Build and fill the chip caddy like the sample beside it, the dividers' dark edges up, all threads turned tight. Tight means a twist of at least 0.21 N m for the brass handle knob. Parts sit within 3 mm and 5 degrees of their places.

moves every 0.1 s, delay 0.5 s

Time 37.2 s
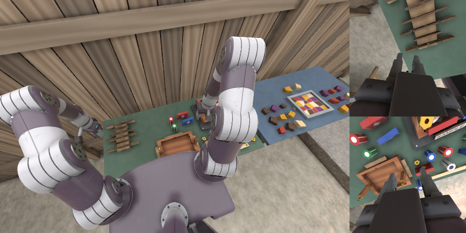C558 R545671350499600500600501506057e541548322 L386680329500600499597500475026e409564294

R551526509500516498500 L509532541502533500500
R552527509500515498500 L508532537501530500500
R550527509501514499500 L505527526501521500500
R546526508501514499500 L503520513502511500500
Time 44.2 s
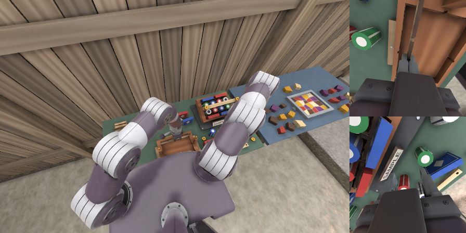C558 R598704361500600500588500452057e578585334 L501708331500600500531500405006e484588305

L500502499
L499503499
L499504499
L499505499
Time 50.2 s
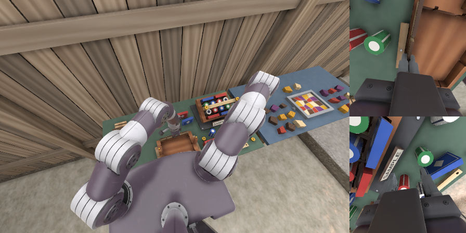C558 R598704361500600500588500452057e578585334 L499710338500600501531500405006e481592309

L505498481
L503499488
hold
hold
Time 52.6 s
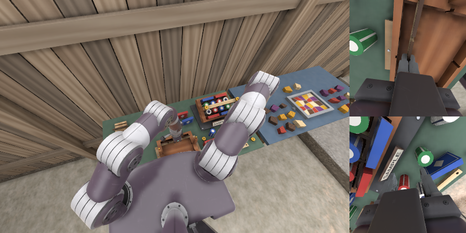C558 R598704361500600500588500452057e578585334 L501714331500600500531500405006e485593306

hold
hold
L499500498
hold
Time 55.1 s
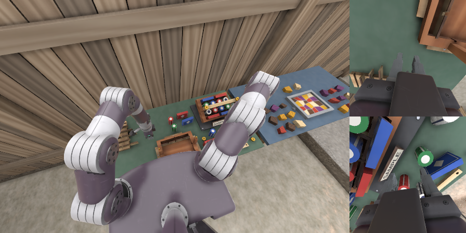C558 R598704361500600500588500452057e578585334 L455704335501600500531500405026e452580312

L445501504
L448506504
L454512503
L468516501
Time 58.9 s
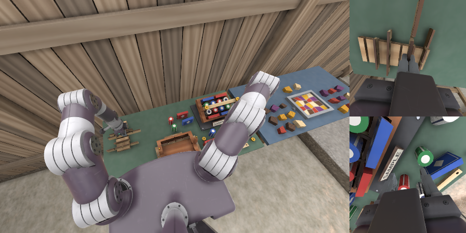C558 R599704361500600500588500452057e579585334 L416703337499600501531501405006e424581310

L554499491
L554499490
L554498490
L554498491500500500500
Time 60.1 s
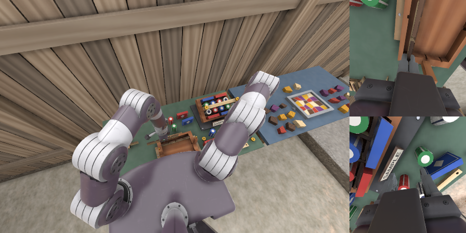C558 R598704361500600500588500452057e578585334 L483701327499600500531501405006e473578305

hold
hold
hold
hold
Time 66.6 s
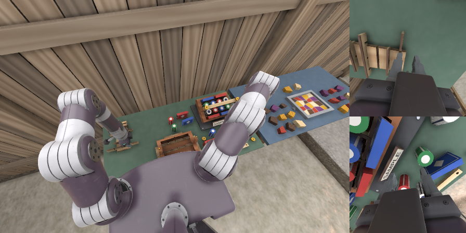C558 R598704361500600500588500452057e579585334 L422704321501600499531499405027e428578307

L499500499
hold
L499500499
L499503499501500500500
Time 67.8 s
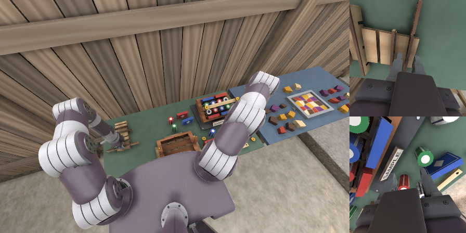C558 R598704361500600500588500452057e579585334 L408716321500600500531500405027e414590307

L500500499
hold
hold
L499501499
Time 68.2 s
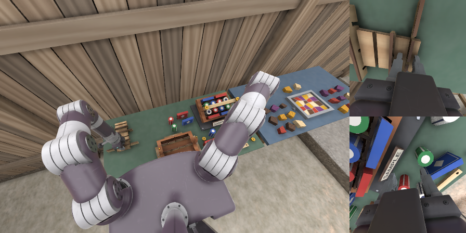C558 R599704361500600500588500452057e579585334 L408719321500600500531500405027e414594308

hold
hold
L499493499
L500484499
L501470498499500500500
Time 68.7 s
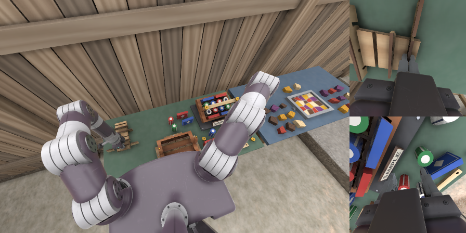C558 R598704361500600500588500452057e579585334 L408719321500600501531501405005e414594308

L505460497
L517460494
L530466491
L539470489
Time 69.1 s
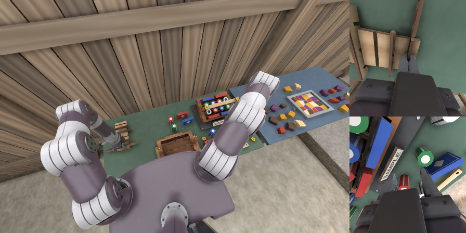C558 R598704361500600500588500452057e579585334 L408717321500600501531501405005e414593307

L543472489
L545473488
L545473487
L545473486
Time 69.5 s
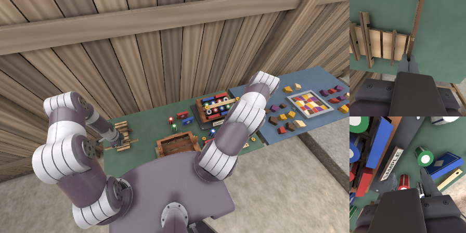C558 R599704361500600500588500452057e579585334 L413703320499600500531501405005e418579304

L545473486
L545473487
L545473488
L547476487
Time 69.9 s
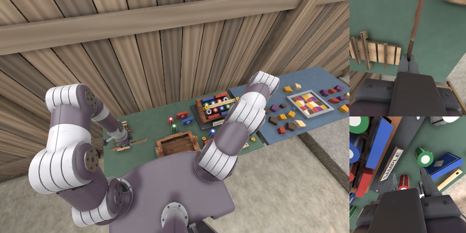C558 R598704361500600500588500452057e579585334 L430691316499600501531501405005e432567301

L548481486
L549490486
L549500486
L545515487
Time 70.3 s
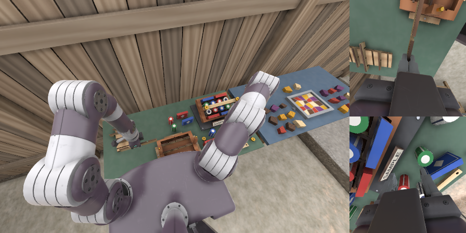C558 R598704361500600500588500452057e578585334 L449680311499600501531501405005e446556294

L536526490
L522526493
L511520496
L503510498
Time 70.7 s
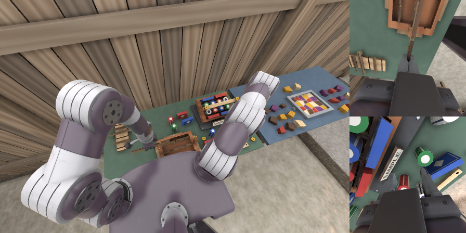C558 R598704362500600500588500452057e578585334 L469674306499600500531501405005e459550286

L500503498500500500500
hold
hold
B500499500
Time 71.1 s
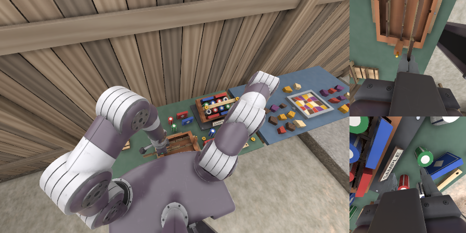C558 R598704361500600500588500452057e578585334 L482683303500600500531500405005e471558288

B498492500
B495479500
B493464500
B491454500
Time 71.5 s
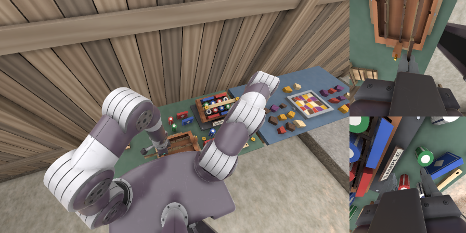C558 R598704361500600500588500452057e578585334 L483685303500600500531500405005e473560289

B490452500
B490455500
B493465500
B496481500
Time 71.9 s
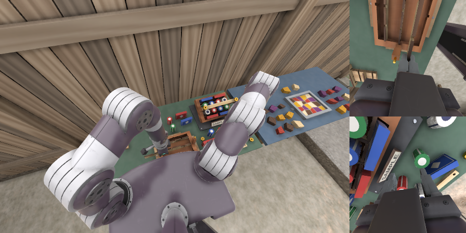C558 R600703362501600500588499452057e580585334 L484685303501600500531499405005e475560289

hold
hold
hold
hold
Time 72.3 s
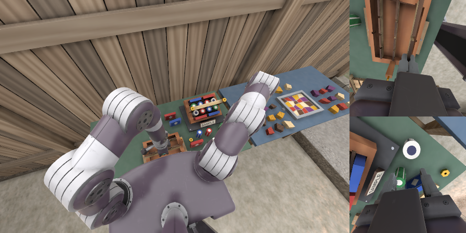C558 R597705361499600500588501452057e574585334 L482685303499600500531500405005e469560289

hold
hold
hold
hold
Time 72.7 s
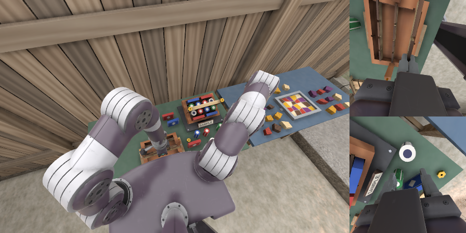C558 R598703361500600500588500452057e579584334 L482685303500600500531500405005e474560289

hold
hold
L499503498
L497508498501500499500
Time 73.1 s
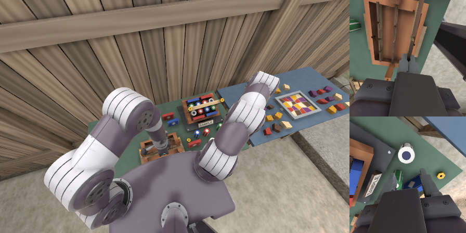C558 R598704361499600500588500452057e577585334 L482685303500600500531500405005e472560289

L497518498
L498526499501500500500
L499529499
L499527499
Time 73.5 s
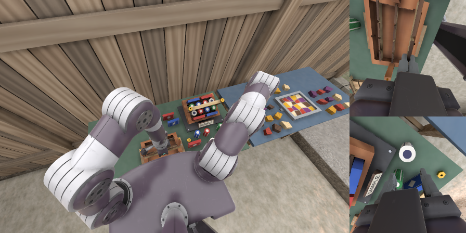C558 R598704361500600500588500452057e578585334 L483685303500600500531500405005e474560289

L500524499e507523511
L499521498e507521510
L499517498e506517510
L499515499
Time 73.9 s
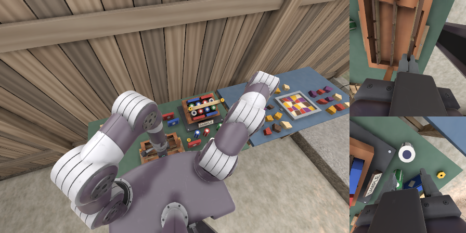C558 R598704362500600500588500452057e578585334 L482694303500600500531500405005e475566293

L500510499
L500505499
L500501499
hold
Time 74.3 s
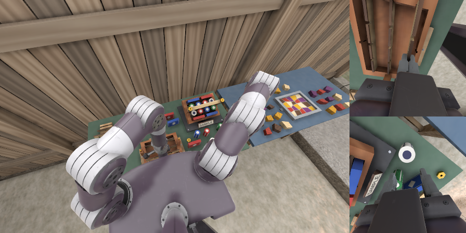C558 R598704361500600500588500452057e578585334 L482704302500600500531500405005e478576297

hold
hold
L499500499
L499501499
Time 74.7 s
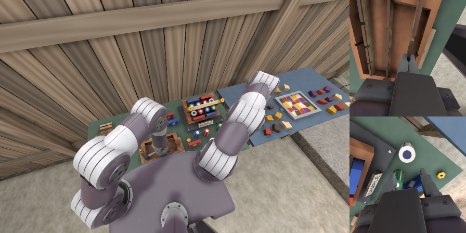C558 R598704361500600500588500452057e578585334 L482708302500600501531500405005e480581299

L499502498
L499503498
L500503499
L500503499
L500502499
L499502499
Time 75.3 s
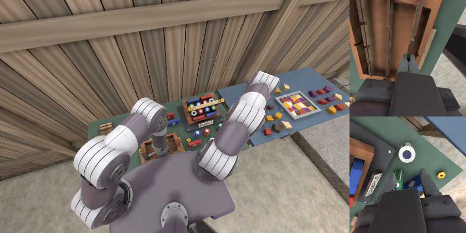C558 R598704361500600500588500452057e578585334 L482708302500600501531500405005e480581300

L499503499
L499504499
L500505499
L500505499
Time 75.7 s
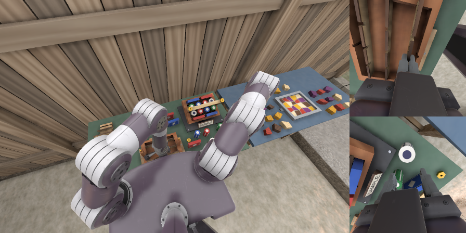C558 R598704361500600500588500452057e578585334 L482710302500600501531500405005e480583300

L499505499
L499505499
L499505499
L500504499
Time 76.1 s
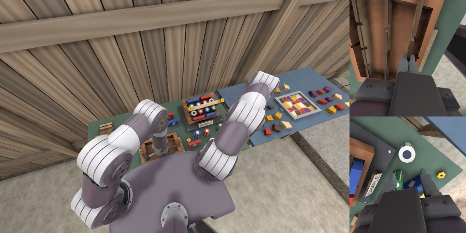C558 R598704361500600500588500452057e578585334 L482711302500600501531500405005e480585301

L500504499
L500505499
L500506500
L500505500
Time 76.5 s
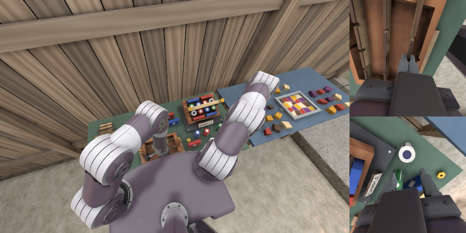C558 R598704361500600500588500452057e578585334 L482714302500600501531500405005e480587301

L500504500500500500510
hold
hold
hold
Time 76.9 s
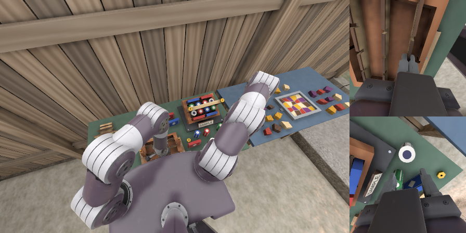C558 R598704361500600500588500452057e578585334 L482716302500600501531500405005e481589302

hold
hold
L499492498
L499482499
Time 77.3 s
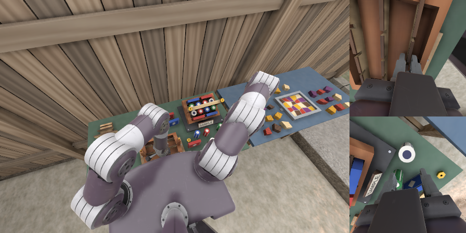C558 R598704361500600500588500452057e578585334 L482718303500600500531500405015e481591302

L495471501
L489465504499500500505
Re501501499 L477467511e475468504
L465473519500500500506
L457477523
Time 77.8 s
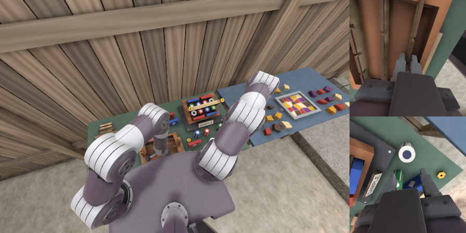C558 R598704361500600500588500452057e578585334 L482717303500600500531500405015e481590302

L455479524
L455479524
L455481525
L460490521
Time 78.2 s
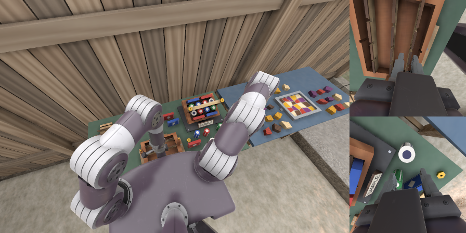C558 R598704361500600500588500452057e578585334 L477705305501600500531500405020e474578302

L464497519
L467501517
L463503518
L456506520
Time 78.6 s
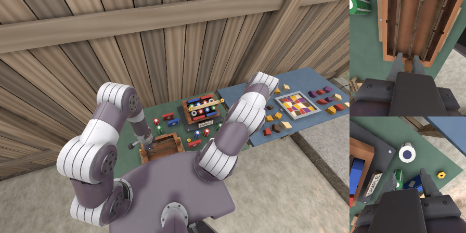C558 R598705361500600500588500452057e578586334 L459696314501600501531500405026e457570307

L451508520
L448510519500500500500
L447510516
L447510515
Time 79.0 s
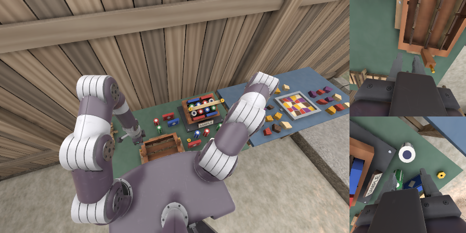C558 R598705361500600500588500452057e578586334 L444694322500600500531500405026e444568312

L447510513
L446510512
L446509511
L445509511
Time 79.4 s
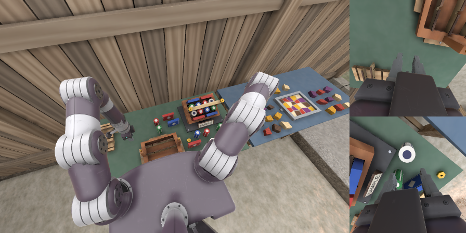C558 R598705361500600500588500452057e579586334 L425698330501600500531499405026e429573313

L444510510
L445510509
L447511507
L449511507
